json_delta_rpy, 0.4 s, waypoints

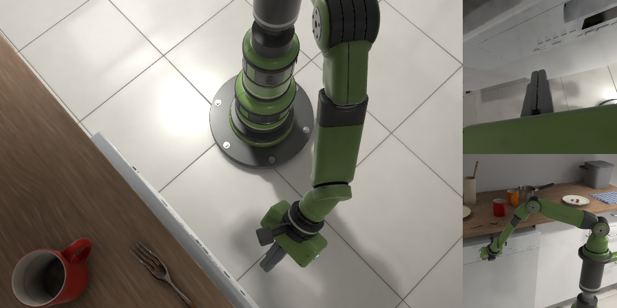R 437 416 765, 67 10 -73, 0 -99 -14, 0. Camera 481 394 1593, -18 -22 -96, -74 67 -2

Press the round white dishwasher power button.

{"arm": {"position": {"x": 43.3, "y": 4.8, "z": -40.8}, "rotation": {"roll": 0.0, "pitch": -0.7, "yaw": -0.1}}}
